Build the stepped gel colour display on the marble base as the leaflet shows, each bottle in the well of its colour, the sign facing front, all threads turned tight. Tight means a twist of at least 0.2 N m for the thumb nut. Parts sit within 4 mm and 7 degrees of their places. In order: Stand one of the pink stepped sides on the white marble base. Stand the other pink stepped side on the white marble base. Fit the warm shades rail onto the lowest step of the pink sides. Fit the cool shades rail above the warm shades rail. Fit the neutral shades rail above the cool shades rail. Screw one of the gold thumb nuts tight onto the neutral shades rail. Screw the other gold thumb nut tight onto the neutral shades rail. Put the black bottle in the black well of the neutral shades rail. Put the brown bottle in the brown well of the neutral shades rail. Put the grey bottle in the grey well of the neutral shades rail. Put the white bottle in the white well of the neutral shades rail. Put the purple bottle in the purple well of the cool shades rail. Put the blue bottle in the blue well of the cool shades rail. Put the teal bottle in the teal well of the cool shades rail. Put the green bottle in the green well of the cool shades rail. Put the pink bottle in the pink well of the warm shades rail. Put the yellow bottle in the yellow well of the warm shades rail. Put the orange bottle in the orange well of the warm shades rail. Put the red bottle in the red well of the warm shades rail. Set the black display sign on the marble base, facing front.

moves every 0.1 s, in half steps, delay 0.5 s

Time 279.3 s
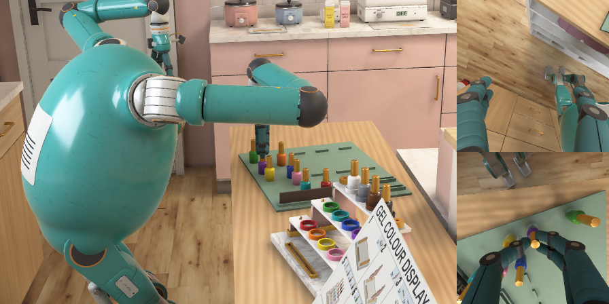C520 R520667710501600505506495600006t500489645i512512646m488513646e543614636 L443632792500600500543500410126t500575645i512426647m488426647e373584813

R500474500
R501450497
R502430487e501452490
R504412463
R505408435
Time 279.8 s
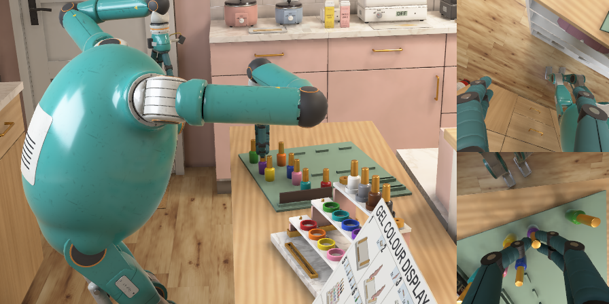C520 R520667710501600505506495600005t500490645i512511647m488513646e543614636 L443632792500600500543500410126t500575645i512426647m488426647e373584813

R507426406500496500500
R510452384498494501500t500508497i500492498m500494498
R513474373498492501500t500509496i500492497m500493497
R514486370498490501500
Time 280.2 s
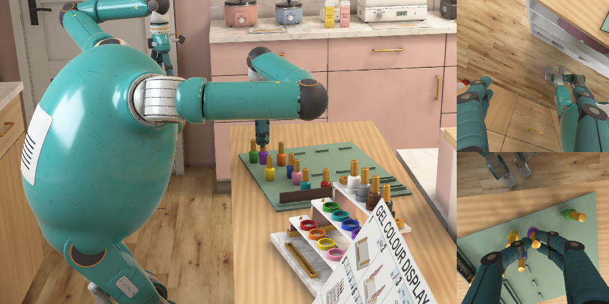C520 R520657709501600505506495600005t500490645i512511647m488513646e543607635 L443632792500600500543500410126t500575645i512426647m488426647e373584813

R518490370498490501500i500492497
R526490372498490501500t500508497i500493498m500495498
R534490375498490501500t500507497i500494498m500495499
R540490376500488500500m500496499
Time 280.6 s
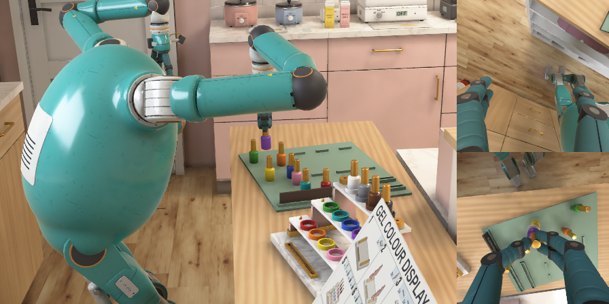C520 R522641690500600506504494600005t500490645i512511647m488513646e539598615 L443632792500600500543500410126t500575645i512426647m488426647e372584813

R543490377500488500500m500495498
R547490377499488498500e392448467
R551490379497488499500t500508497m500494498
R551488379499488498500t500509496i500492497
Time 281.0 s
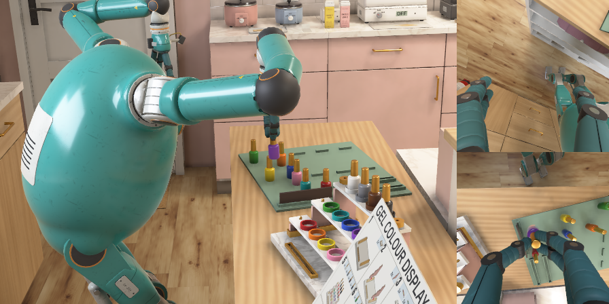C520 R526638662499600506496494600004t500490645i512511647m488512646e520590585 L443632792501600500543500410126t500575645i512426647m488426647e372584813

R550490377498488501500m500493498
R550490377498488501500
R551490379497488499500m500493497
R551490379499490498500
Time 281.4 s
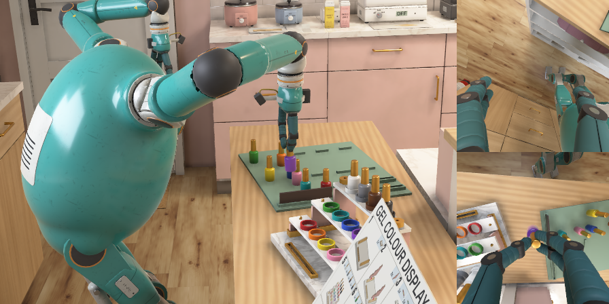C520 R535636635499600506488494599005t500490645i512511647m488513646e492575571 L443632792501600500543500410126t500575645i512426647m488426647e372584813

R550490377497490499500
R551494379497492499500
R549506384498494501500
R545518396
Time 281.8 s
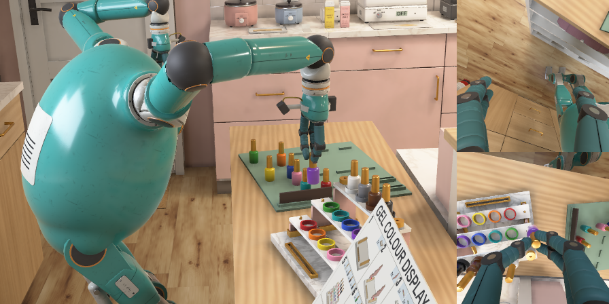C520 R546633608497600507480493598004t500490645i512511647m488512646e481572569 L443632792500600500543500410126t500575645i512426647m488426647e372584813

R534528426
R521534456
R511528482
R504518495t500508497i500493497m500495498
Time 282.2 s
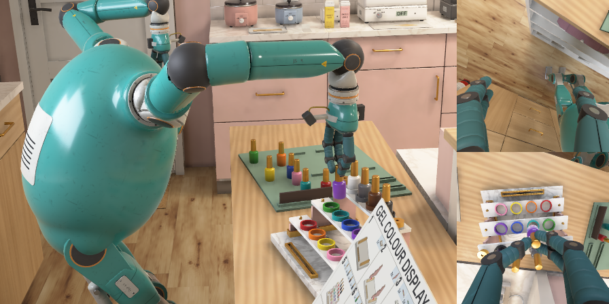C520 R556631582498600507473493596004t500490645i512511647m488512646e483573569 L443632792500600500543500410126t500575645i512426647m488426647e372584813

R500512500t500506498i500494498m500496499
R501508502
R501506502
R501506502t500507497m500495498
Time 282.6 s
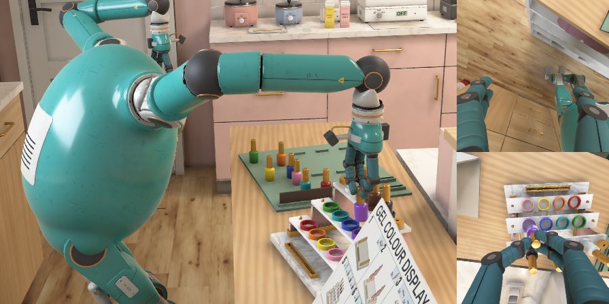C520 R563636565497600507472493596004t500490645i512511647m488512646e491576570 L443632792500600500543500410126t500575645i512426647m488426647e372584813

hold
hold
hold
hold
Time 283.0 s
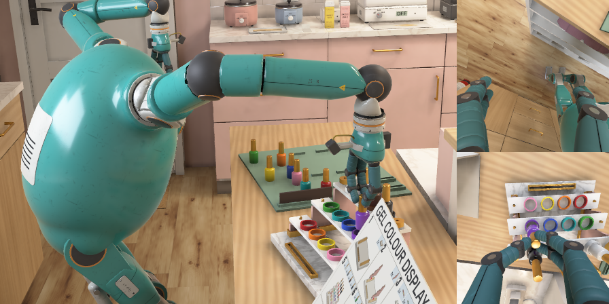C520 R563639564497600506472493596005t500490646i512511647m488513646e491577570 L443632792500600500543500410126t500575645i512426647m488426647e372584813

hold
R499502498
R498504497499500505500
R498508497
R500510500
R500512500
R500510500
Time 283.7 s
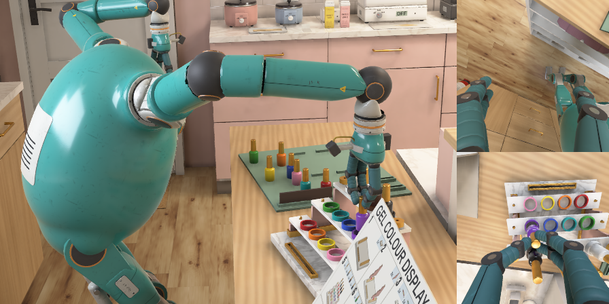C520 R563640564497600506472493596005t500490646i512511647m488512646e491577570 L443632792500600500543500410126t500575645i512426647m488426647e373584813

R500510500
R500508500
R500506500
hold
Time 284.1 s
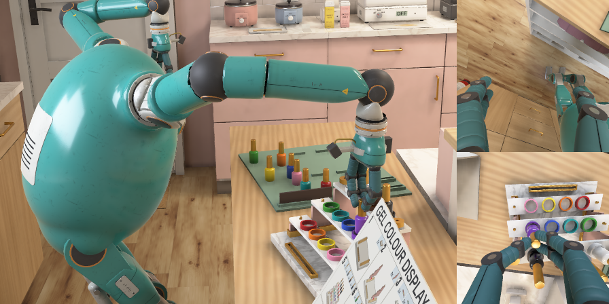C520 R563642564495600505472493596005t500490646i512511647m488512646e492578570 L443632792500600500543500410126t500575645i512426647m488426647e373584813

hold
hold
R500502500t500503499i500497499m500498499
Rt500501500i500499500m500499500
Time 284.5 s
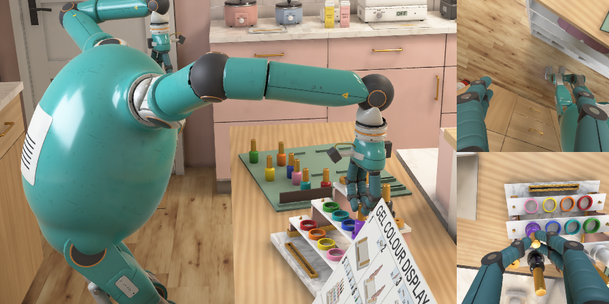C520 R563644564495600505472493596005t500490646i512511647m488512646e493578570 L443632792500600500543500410126t500575645i512426647m488426647e373584813

Rt500498500i500502500m500502500
R500500500t500497500i500503500m500503500
Rt500496500i500504500m500504500
R500496500t500491500i500509500m500509500
R500488500t500487499i500513499m500513500
R498476501498500501500i500510499m500508500
R496458509t500494500
R491446524i500502500
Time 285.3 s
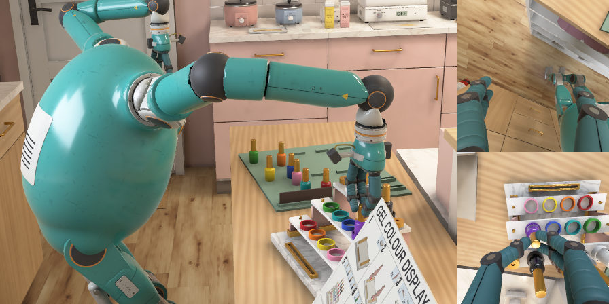C520 R563644564495600505472493596008t500488646i512512647m488514646e493578570 L443632792500600500543500410126t500575645i512426647m488426647e373584813

R475456558500498500500e471490494
R459476594
R452498615502494499500
R451514620502492499500
